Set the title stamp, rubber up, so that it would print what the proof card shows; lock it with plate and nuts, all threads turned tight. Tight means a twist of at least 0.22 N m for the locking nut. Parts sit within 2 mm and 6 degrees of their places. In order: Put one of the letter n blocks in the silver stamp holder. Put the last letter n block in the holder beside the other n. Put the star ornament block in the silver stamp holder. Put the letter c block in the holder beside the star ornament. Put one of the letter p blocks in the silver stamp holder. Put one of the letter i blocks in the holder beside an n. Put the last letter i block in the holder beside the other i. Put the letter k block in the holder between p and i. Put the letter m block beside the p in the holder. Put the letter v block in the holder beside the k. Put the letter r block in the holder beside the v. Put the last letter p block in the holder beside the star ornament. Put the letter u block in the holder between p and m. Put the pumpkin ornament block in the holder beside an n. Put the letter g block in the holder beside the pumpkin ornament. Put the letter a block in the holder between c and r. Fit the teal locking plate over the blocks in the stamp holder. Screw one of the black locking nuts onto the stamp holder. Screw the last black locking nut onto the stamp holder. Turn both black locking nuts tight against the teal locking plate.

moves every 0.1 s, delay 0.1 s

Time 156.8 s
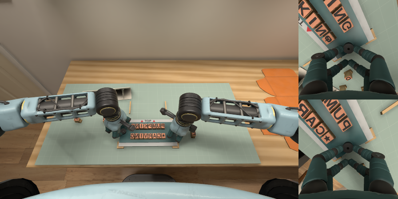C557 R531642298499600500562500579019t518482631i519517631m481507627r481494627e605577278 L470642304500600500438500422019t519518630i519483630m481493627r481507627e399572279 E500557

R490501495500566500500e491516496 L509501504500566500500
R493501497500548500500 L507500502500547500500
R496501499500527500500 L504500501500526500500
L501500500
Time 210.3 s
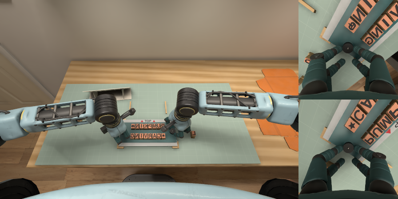C557 R531642304500600500440500580022t519481631i519520631m481517631r481483631e603570284 L470642298500600500560500420022t519518631i519480631m481485631r481517631e398577275 E500557

Rt500515495i500479492m500482492r500518492 Lt500486495i500520493m500518492r500482492
Rt500523489i500467483m500471483r500529482 Lt500478490i500532484m500529483r500471483
Rt500524488i500465480m500472482r500529481 Lt500476488i500534480m500529480r500471481
Rt500524488i500464480m500477485r500524484 Lt500476488i500534480m500524483r500476484
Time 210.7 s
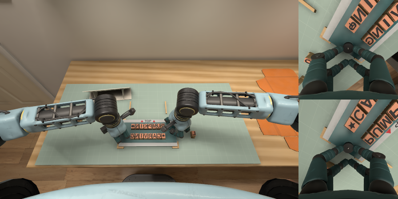C557 R531643304500600500440500580018t519483630i519518630m481506627r481495627e603570283 L470643298500600500560500420018t519517630i519483630m481495627r481506627e398577274 E500557

Rt500523489i500466480m500478486r500522485
R500500499500503500500i500464479m500477485r500523484 L500500500500503500500
R501500498500509500500t500524488 L499500500500508500500
R501500498500514500500 L499500501500513500500
R502500497500517500500 L499500502500516500500
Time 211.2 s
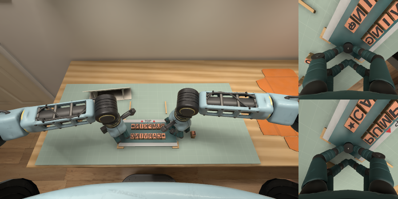C557 R531643304500600500443500582017t519484630i519517630m481505627r481495627e603570283 L470643298500600500558500418017t519517630i519483630m481496627r481506627e398577275 E500557

R502500497500518500500 L499500502500517500500
R501500497500518500500 L499500502500517500500
R501500498500515500500 L499500502500515500500
R501500498500510500500
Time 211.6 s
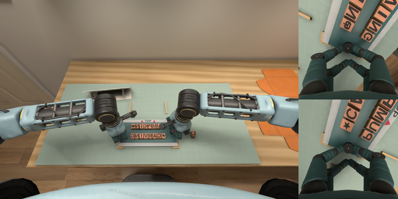C557 R532643303500600500459500591018t518484630i519517630m481505627r481495627e604571282 L469643298500600500542500409018t520517630i519483630m481496627r481506627e398576275 E500557

hold
R502500500
hold
hold
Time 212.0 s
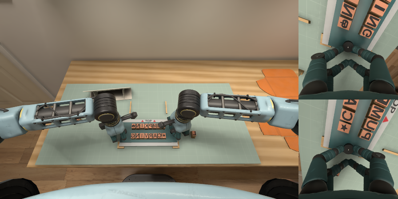C557 R532643302500600500467500594017t519484630i519517630m481505627r481495627e604572282 L469643299500600500534500406017t519516629i519483630m481496627r481506627e398576275 E500557

R503500499500507500500 L502499501500505500500
R503500498500513500500 L502499501500510500500
R503500498500517500500 L502500502500514500500
R503500497499518499500 L502500502500514500500
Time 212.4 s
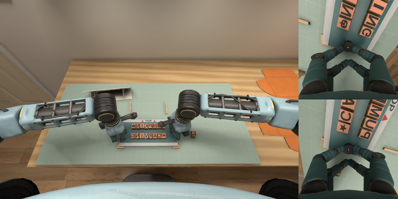C557 R532643302500600500471500596017t519484630i519517630m481505627r481495627e605572281 L469643299500600500532500405017t519516629i519483630m481496627r481506627e398576276 E500557

R504500498499513499500 L503499502500510500500
R504500499500508500500 L504499501500506500500
Rt500523490
hold
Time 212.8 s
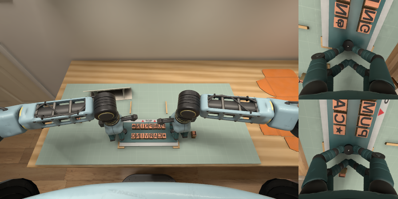C557 R532643301500600499487501599016t518484630i519517630m481505627r481495627e605573281 L469643300499600500519500402015t519515629i519484630m481496627r481506627e398575276 E500557

L506499500
Rt499518491i500471483r500523485
R507503500t499515492i500474485m500480488r500520487 Lt500489496i500518492m500513493r500487493
R508502500500499498500t499505498i500487495m500494497r500506497 L506497500500499499500t501500500i500499500m500499500r500499500
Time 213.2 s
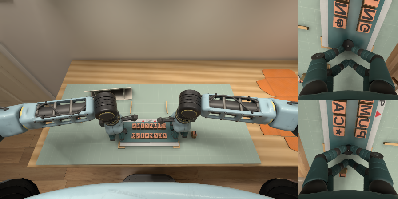C557 R532642302499600500489500599006t519489628i519512629m481505627r481495627e606573281 L469643300499600500517500401014t518514629i519484629m481496627r481506627e399575276 E500557

R508501501500494498500t499493502i500504501m500510503r500489503e499496504 L506496500500494499500t500502500i500498500m500498500r500502500
R507501502500487498500t499489502i500511502m500517504r500483504e498494506 L506497498500487500500t500503500i500497500m500496500r500504500
R505502503500473499500t499488503i500513503r500484504 L506498496500475500500i500498500e500502499
R500503505500457499500t500488503i500514503 L505499494500462500500
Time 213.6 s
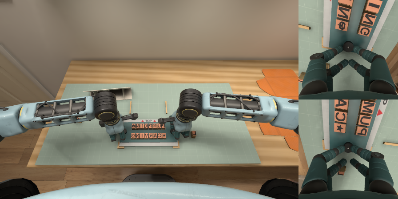C557 R533641302499600500481500598015t518483630i519514629m481515629r481485630e605571281 L470642299500600500526500403022t518519630i519480630m481493627r481509627e398575276 E500557

R497502506500456499500t500496501i500511503 L502500494501462500500t500501500
R496501504500469499500t501500500i500504501 L500501495501474500500
R498501501t500502500i500498500 L500502496
Rt500502500 Lt500500499i500502499
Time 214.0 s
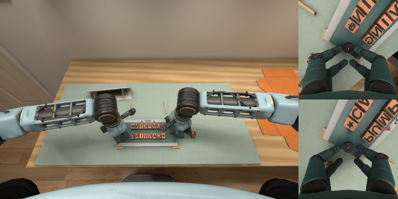C557 R532642304500600500442500582034t519476631i519526632m481522631r481478631e603569283 L470642298500600500559501419024t518520630i519480630m481491627r481510627e398577275 E500557

Ri500496499 L501501499
hold
Ri500497499 Li500501500
hold
Rt500506500i500495500m500495501r500505500 Lt500499503i500497502m500496504r500503504
Rm500491501 L500500499t500499501i500503500m500498502r500502502
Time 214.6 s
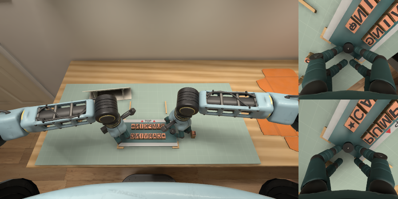C557 R532642304500600500440501580028t519478631i519522631m481522631r481478631e603569283 L470642298500600501560501420023t518520629i519481630m481491627r481510627e398577274 E500557

Rt500506500m500495500r500506500 L500501499499500499500t500490498i500518494m500513495r500487495
Rt500501500i500501500m500494500r500506500 Lt500480491i500533483m500529483r500471483
R500501499t500506498i500493498m500493498r500507498 Lt500478489i500535480m500530480r500469480
Rt500514494i500479491m500480491r500519491 L500500499500500500500t500478490i500534481m500526483r500474483
